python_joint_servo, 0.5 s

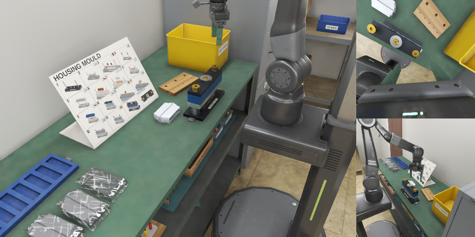R joints 14 13 102 0 66 131, 388 -152 273, 0 -1 -100, 57 -82 0, 80. Torso joints 520. Base. Camera -60 1014 761, 39 -71 -59, -88 -47 -2
arm.servo_j([0.249, 0.225, 1.772, -0.006, 1.145, 2.283])
arm.gripper.move(0.080)
torso.move(0.520)
base.move(0.000, 0.000, 0.000)

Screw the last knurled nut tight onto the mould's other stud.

finish()
